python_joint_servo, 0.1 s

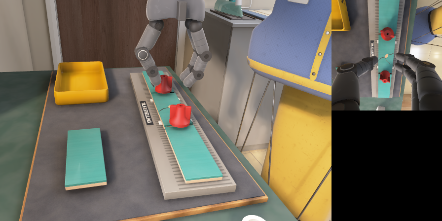R joints 129 25 -121 127 -60 21 35, 583 -67 105, -1 0 -100, -89 46 1, 44, tips 0 -34 177, 15 32 178, -15 32 178. Torso joints 590. Camera 966 361 318, -58 -67 -46, -77 63 5
arm.servo_j([2.247, 0.444, -2.104, 2.220, -1.045, 0.364, 0.619])
arm.gripper.move(0.044)
arm.move_thumb(0.000, -0.034, 0.177)
arm.move_index(0.015, 0.032, 0.178)
arm.move_middle(-0.015, 0.032, 0.178)
torso.move(0.590)

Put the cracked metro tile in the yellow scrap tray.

arm.servo_j([2.211, 0.429, -2.112, 2.211, -1.032, 0.322, 0.624])
arm.move_thumb(0.000, -0.035, 0.177)
arm.move_index(0.015, 0.033, 0.178)
arm.move_middle(-0.015, 0.033, 0.178)
torso.move(0.591)
